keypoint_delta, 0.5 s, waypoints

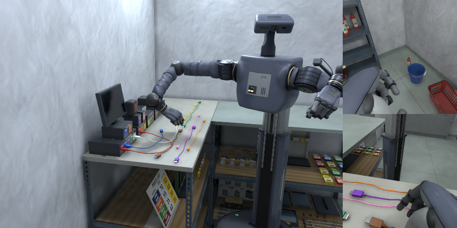R 35 565 1700, 20 87 46, 91 0 -40, 19, tips 15 23 124, 16 71 126, 6 44 74, -10 41 66, -21 39 60. L 491 325 1051, -45 86 22, 43 0 90, 15, tips 17 -26 106, 17 -68 108, 7 -44 74, -10 -40 66, -21 -39 60. Base. Camera 636, 0 29 96, 100 0 0

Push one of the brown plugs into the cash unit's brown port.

R516537531496501496489501503t500499500i500500500m500500500r500500500l500500500 L500501499499499500499499500t500500500i500500500m500500500r500500500l500500500 B500500500
